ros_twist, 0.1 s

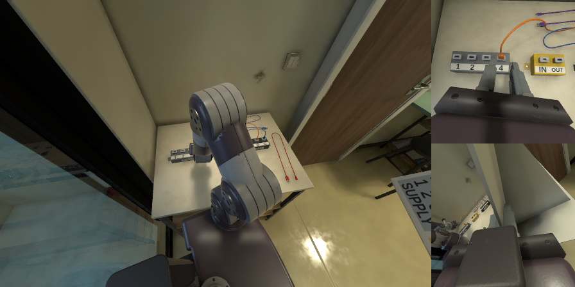R 467 -265 335, 43 88 -22, 73 -48 -49, 7. L 47 523 136, 9 69 -72, 96 -26 -13, 28. Base. Head 70 52. Camera -33 70 739, 21 58 -79, 94 -34 0

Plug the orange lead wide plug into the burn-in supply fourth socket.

right_twist: {linear: {x: 0.000, y: 0.000, z: 0.000}, angular: {x: 0.00, y: 0.00, z: 0.00}}
right_gripper: {position: 0.000}
left_twist: {linear: {x: 0.053, y: -0.019, z: 0.179}, angular: {x: -0.07, y: 0.64, z: -0.73}}
left_gripper: {position: 0.028}
cmd_vel: {linear: {x: 0.000, y: 0.000}, angular: {z: 0.00}}
head: {pan: 0.00, tilt: 0.00}
